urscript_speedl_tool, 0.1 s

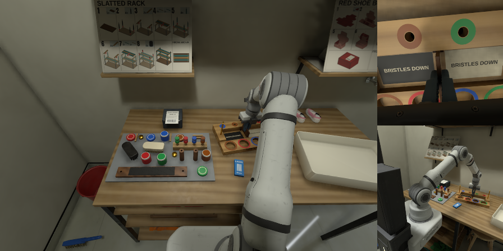R 331 671 665, 0 100 0, 98 0 20, 5. Base. Head 0 44. Camera 733, 0 69 72, 100 0 0

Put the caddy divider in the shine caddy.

speedl(in_tool([0.000, 0.000, 0.027, 0.00, 0.00, 0.00]), a=5)
rq_move(254)
set_base([0.000, 0.000, 0.00])
set_head([0.00, 0.00])
